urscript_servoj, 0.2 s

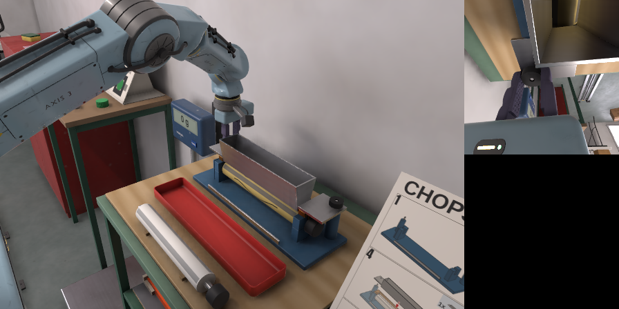R joints -3 65 29 59 -50 73 -87, 710 172 116, 0 0 -100, -99 -11 0, 25. Torso joints 579. Base. Camera 213 -495 533, 53 69 -49, 79 -61 1
servoj([-0.0439, 1.1354, 0.5006, 1.0373, -0.8702, 1.2760, -1.5100])
rq_move(167)
set_torso([0.579])
set_base([0.000, 0.000, 0.0000])

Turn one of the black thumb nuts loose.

servoj([0.0086, 1.1625, 0.6188, 1.0339, -1.0052, 1.3187, -1.9118])
rq_move(255)
set_base([0.000, 0.000, 0.0002])
